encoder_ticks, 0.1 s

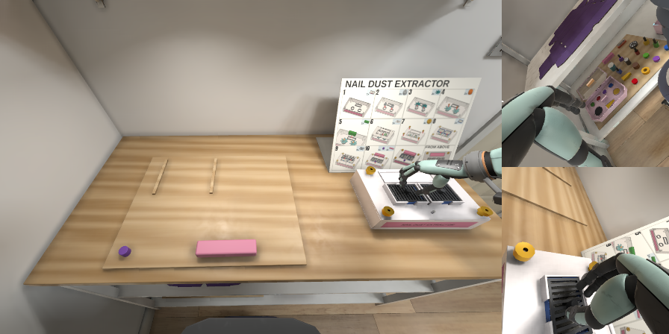R joints 26 103 -31 101 142 -50 -35, 460 -425 904, 0 2 -100, 73 69 1, 24, tips 13 21 105, 18 58 105, 3 58 106. L joints -37 25 -17 81 40 9 -22, 70 331 469, 0 0 -100, -100 0 0, 81, tips 13 10 103, 18 -89 104, 3 -89 105. Torso joints 195. Base. Head 0 38. Camera 173 -1 1312, 66 0 -75, 0 -100 0
2344,3218,1698,3196,3663,1482,1655,24,13,21,105,18,58,105,3,58,106,1629,2332,1852,2973,2499,2153,1793,81,13,10,103,18,-89,104,3,-89,105,195,0,0,2048,2048,2480

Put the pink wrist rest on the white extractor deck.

2378,3216,1689,3252,3581,1509,1764,27,13,20,105,18,59,105,3,59,106,1630,2333,1851,2973,2499,2153,1793,81,13,10,103,18,-89,104,3,-89,105,195,0,0,2048,2048,2480
